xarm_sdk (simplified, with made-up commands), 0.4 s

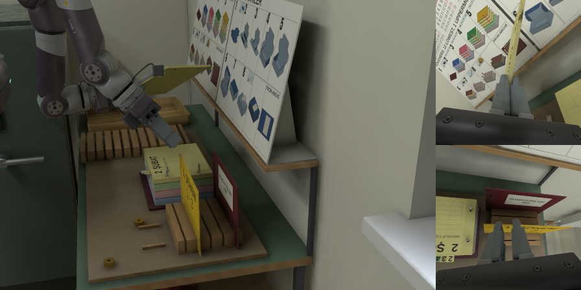R 516 -211 973, 64 -17 -75, 14 -93 34, 16. L 470 52 1032, 98 20 6, 15 -50 -85, 5. Base. Camera 374 -1288 1391, 21 91 -37, 97 -23 -2
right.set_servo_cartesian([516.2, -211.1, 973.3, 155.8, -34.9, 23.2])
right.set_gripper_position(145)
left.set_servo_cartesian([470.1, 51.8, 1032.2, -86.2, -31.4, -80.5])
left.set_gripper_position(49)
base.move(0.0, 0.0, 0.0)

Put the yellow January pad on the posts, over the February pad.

right.set_servo_cartesian([516.4, -211.2, 973.2, 155.8, -34.9, 23.2])
left.set_servo_cartesian([474.8, 8.2, 946.1, -87.0, -9.3, -103.1])
left.set_gripper_position(4)
base.move(-0.2, 0.0, 0.0)
